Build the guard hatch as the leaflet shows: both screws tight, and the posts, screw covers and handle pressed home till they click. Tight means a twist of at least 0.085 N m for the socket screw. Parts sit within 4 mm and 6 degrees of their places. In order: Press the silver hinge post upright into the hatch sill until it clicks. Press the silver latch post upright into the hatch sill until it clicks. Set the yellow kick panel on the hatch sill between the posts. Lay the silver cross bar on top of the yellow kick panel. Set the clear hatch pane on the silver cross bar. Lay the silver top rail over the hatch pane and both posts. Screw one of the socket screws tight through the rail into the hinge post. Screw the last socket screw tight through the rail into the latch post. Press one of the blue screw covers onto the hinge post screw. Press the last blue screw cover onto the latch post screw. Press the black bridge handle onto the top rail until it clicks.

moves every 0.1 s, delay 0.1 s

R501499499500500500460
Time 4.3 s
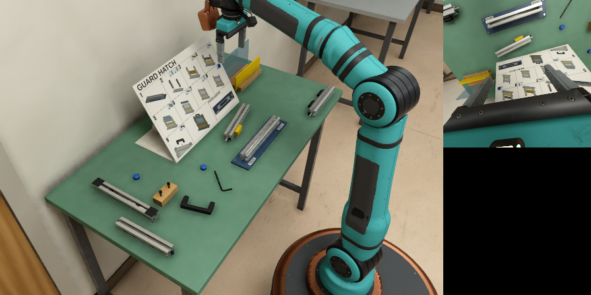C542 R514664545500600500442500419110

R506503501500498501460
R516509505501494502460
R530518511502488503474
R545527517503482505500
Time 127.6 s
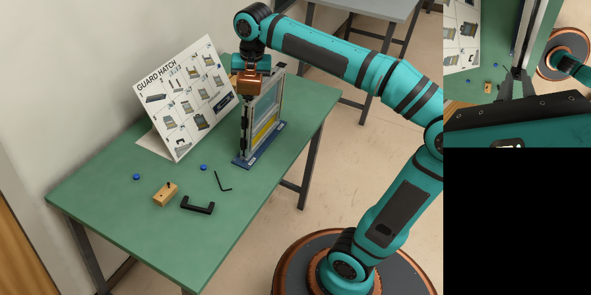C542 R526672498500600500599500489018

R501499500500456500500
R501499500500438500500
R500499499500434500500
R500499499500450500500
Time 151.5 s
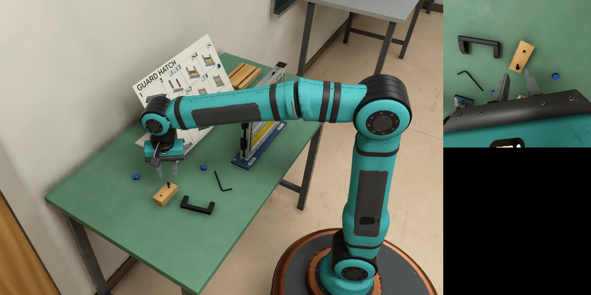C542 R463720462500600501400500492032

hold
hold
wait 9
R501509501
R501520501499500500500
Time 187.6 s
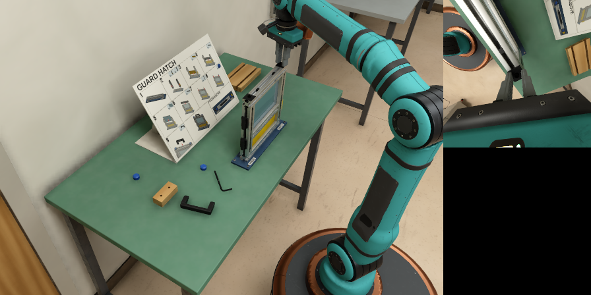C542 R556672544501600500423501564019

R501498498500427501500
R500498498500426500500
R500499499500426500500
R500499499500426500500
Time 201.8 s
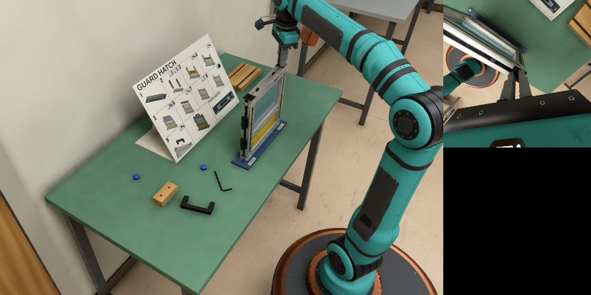C542 R556673544500600500496500600009

R501500499500574500500
R501500499500570500500
R500500499500552500500
R500500499500531500500
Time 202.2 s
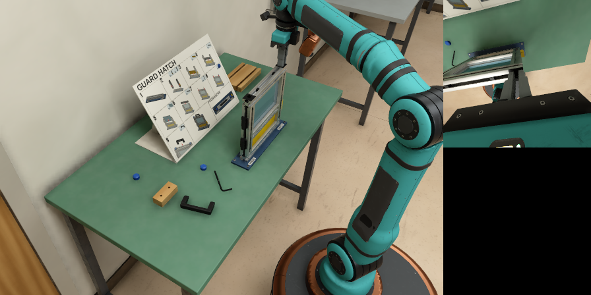C542 R556673544500600500566500575009

hold
hold
hold
hold
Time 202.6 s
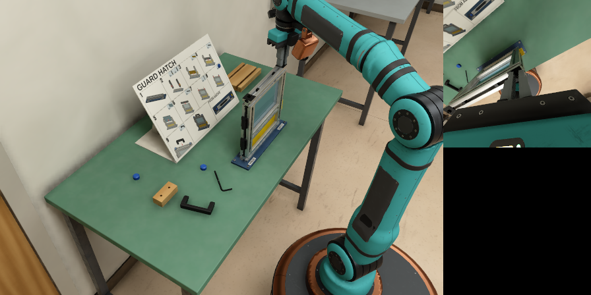C542 R556673544500600500579500561009

R500500499500500500513
hold
hold
hold
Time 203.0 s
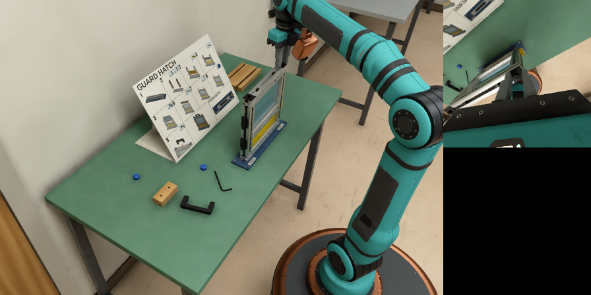C542 R556673544500600500579500561021

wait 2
R496489495500499500524
R489478490500497500500
R473470477500494500500
R458470465500490500500
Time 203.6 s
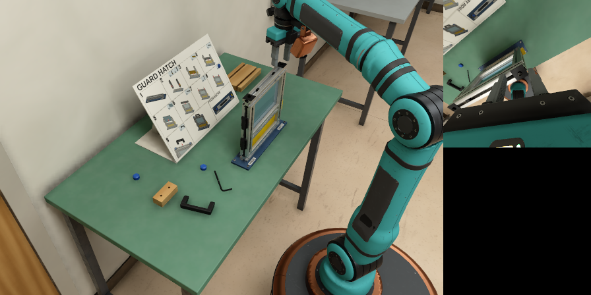C542 R553668542500600500578500563045

R442475454500486500500
R433483447500482500500
R428493444500480500500
R427503443500479501500
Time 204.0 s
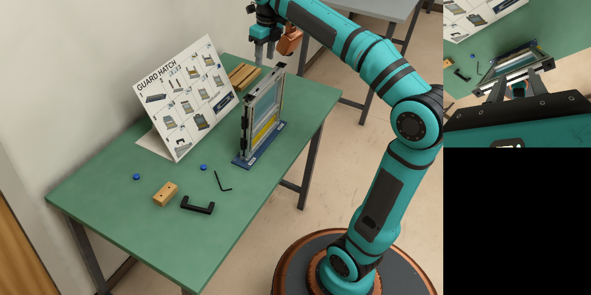C542 R534662528501600500567499574045

R427512443499480501500
R427518444499480501500
R426524446499481501500
R426529449499481501500
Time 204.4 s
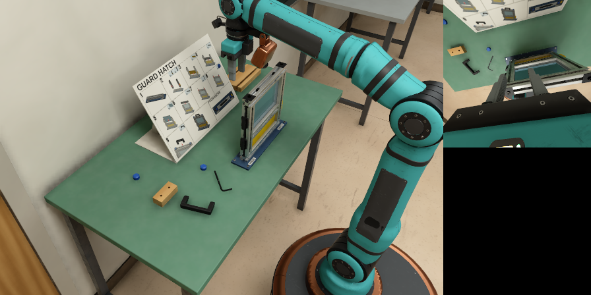C542 R512667512501600500550499587045

R426535452499481501500
R427539455499481501500
R428544458500479501500
R429549462500478501500
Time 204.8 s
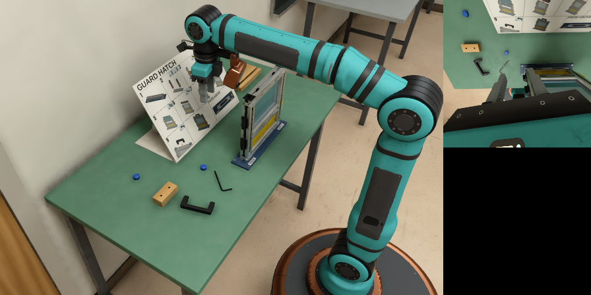C542 R489678499501600500532499595045

R431554465500476501500
R433558469499476501500
R435561473499477500500
R436564476499478500500
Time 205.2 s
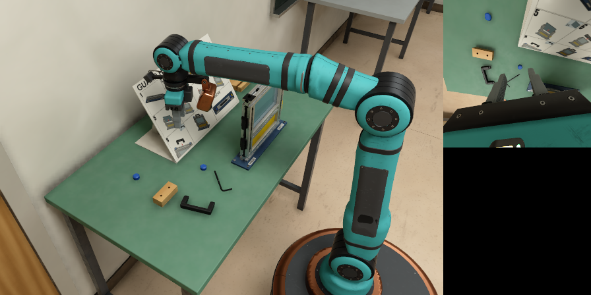C542 R468695489501600500508500600045

R437565478500480501500
R437566479500481501500
R439565480500483501500
R443562481499485501500
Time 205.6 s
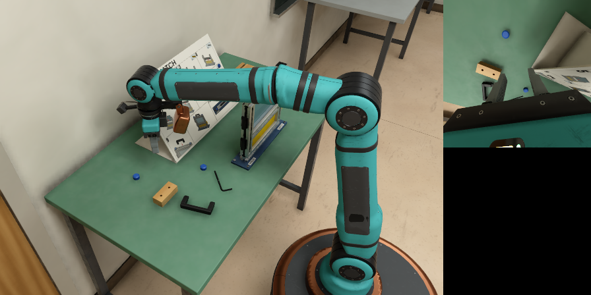C542 R448714483501600500487500599045

R452552484499488501500
R463540488500491501500
R477524493500494501500
hold
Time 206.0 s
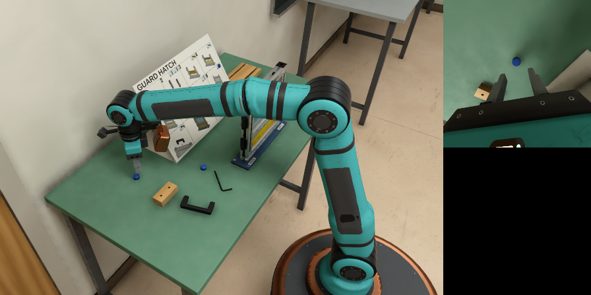C542 R435729479501600500476500597045

hold
hold
hold
R501500500
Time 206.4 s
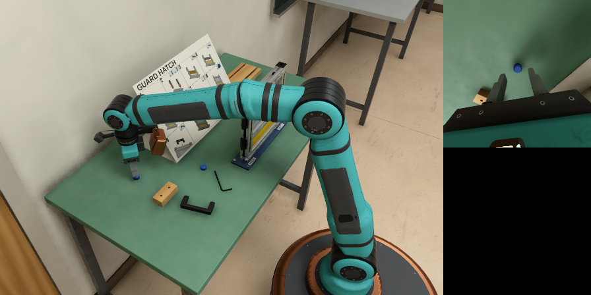C542 R434730478500600500475500597045

hold
hold
R502499501
hold
hold
